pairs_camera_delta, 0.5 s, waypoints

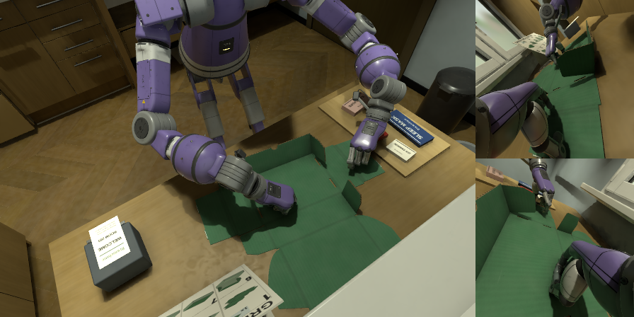R 118 135 798, 11 56 82, 99 3 -15, 0, tips 18 44 104, 20 54 105, 6 45 63, -10 43 56. L 359 11 850, 9 77 63, 62 -54 57, 33, tips 15 -14 109, 15 -80 110, 6 -44 74, -10 -40 66. Base. Camera 722, -9 -60 -79

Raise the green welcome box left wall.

R: position x=-20 y=-3 z=+16 rotation rx=+0.0 ry=-1.9 rz=-1.4 thumb thumb_x=+3 thumb_y=+17 thumb_z=-12 index index_x=+3 index_y=-17 index_z=-10 middle middle_x=+0 middle_y=-1 middle_z=+0 ring ring_x=+0 ring_y=+0 ring_z=+0 | L: position x=-23 y=-11 z=+17 rotation rx=-0.3 ry=-1.5 rz=-1.4 grip=+1 thumb thumb_x=+0 thumb_y=+2 thumb_z=+3 index index_x=+0 index_y=-1 index_z=+0 middle middle_x=+0 middle_y=+0 middle_z=+0 ring ring_x=+0 ring_y=+0 ring_z=+0 | base forward=+0 left=+0 turn_left=+0.0
